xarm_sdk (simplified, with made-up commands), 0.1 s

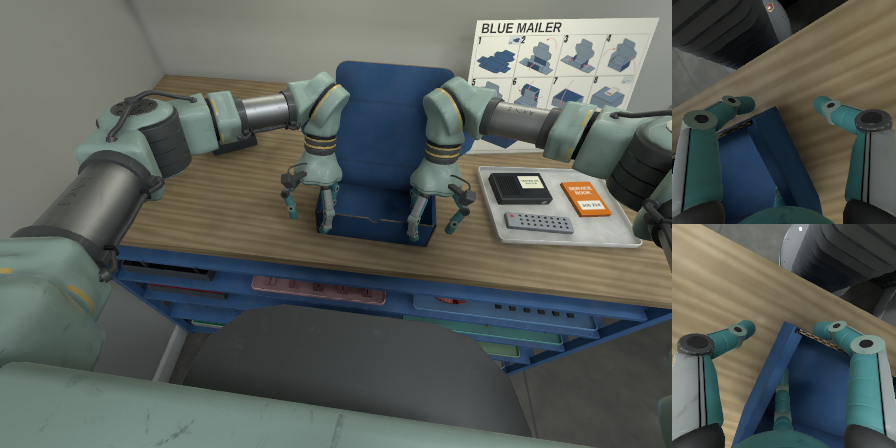R 482 -133 902, -35 -5 -94, 8 99 -8, 73, tips 0 -45 146, 38 24 147, -39 19 147. L 482 105 894, -37 5 -93, -2 100 6, 76, tips 0 46 146, 39 -23 146, -40 -24 146. Base. Head 7 55. Camera 98 10 1430, 57 7 -82, 13 -99 0
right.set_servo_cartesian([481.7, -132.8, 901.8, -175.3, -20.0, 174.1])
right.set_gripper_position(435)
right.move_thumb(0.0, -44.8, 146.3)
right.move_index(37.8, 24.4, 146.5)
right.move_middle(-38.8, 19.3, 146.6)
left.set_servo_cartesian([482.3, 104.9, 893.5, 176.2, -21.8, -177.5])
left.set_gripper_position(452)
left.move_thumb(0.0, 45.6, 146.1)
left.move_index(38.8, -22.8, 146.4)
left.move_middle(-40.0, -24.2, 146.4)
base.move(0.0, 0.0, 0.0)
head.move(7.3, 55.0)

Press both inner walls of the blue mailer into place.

right.set_servo_cartesian([479.2, -142.8, 898.6, -174.1, -20.2, 167.6])
right.set_gripper_position(349)
right.move_thumb(0.0, -44.9, 146.3)
right.move_index(38.6, 22.9, 146.5)
right.move_middle(-37.8, 3.3, 143.6)
left.set_servo_cartesian([481.5, 109.3, 887.6, 175.0, -22.4, -176.4])
left.set_gripper_position(461)
left.move_thumb(0.0, 46.1, 146.2)
left.move_index(38.9, -22.8, 146.3)
left.move_middle(-46.0, -15.2, 147.4)
base.move(-0.1, 0.0, 0.0)
head.move(7.5, 54.9)
